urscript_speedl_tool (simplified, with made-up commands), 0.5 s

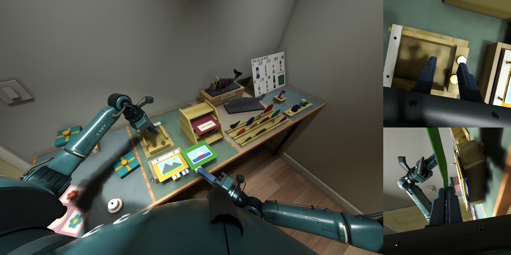R 35 496 252, -78 0 63, -1 100 0, 1. L -176 466 448, 37 90 22, 51 0 -86, 33. Base. Head 10 45. Camera 580, 0 71 71, 100 0 0

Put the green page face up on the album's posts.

right: speedl(in_tool([-0.174, -0.008, 0.126, 0.00, 0.00, 0.00]), a=5)
right: rq_move(255)
left: speedl(in_tool([0.000, 0.000, 0.000, 0.00, 0.00, 0.00]), a=5)
left: rq_move(178)
set_base([0.000, 0.000, 0.000])
set_head([0.00, 0.00])
